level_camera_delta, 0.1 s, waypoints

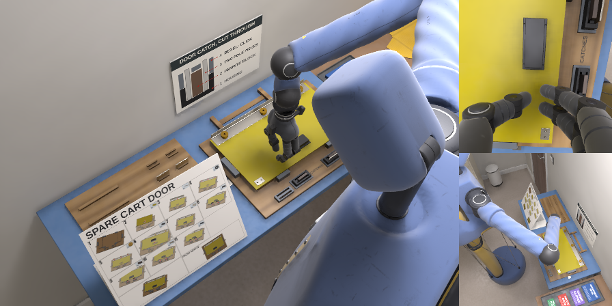R 167 1330 963, 1 100 0, 60 -1 -80, 11, tips 0 -18 176, 15 16 178, -15 16 178. Base. Camera 1402, 0 81 58, 100 -1 0

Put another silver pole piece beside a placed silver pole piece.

R442501498506500504499t500500500i500500500m500500500 B500500500
